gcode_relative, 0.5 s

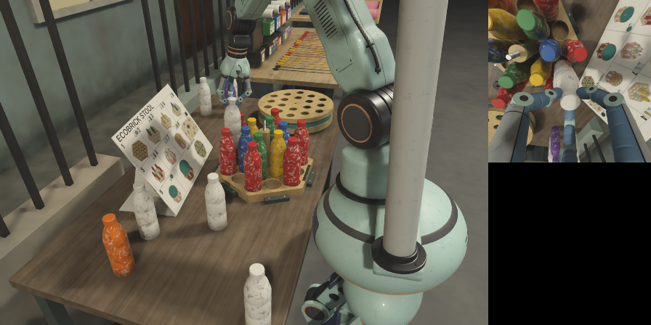R 424 -306 265, 15 3 -99, 99 0 15, 24, tips 0 -20 145, 18 10 145, -17 10 146. Base. Camera 2 716 724, 30 -79 -54, -94 -33 -4

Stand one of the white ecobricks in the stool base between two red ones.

G91 G1 X-1.1 Y0.0 Z-66.6 A0.0 B0.0 C0.0 S9.2
